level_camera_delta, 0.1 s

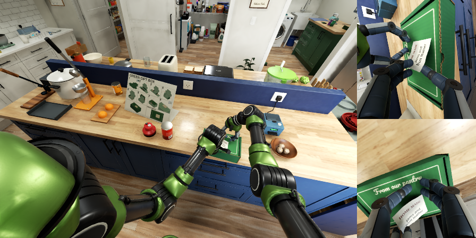R 311 714 556, 3 100 0, 84 -2 -54, 16, tips 0 -18 146, 12 15 147, -12 15 147. L 229 692 499, 44 64 63, -37 77 -52, 15, tips 0 17 144, 12 -15 146, -12 -15 146. Base. Head 25 45. Camera 1717, 0 71 71, 100 0 0

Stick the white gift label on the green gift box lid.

R492485502500500500504t500497501i500501500m500501499 L453479458516500489501t500501500i500501500m500500500 B500500500 E499500
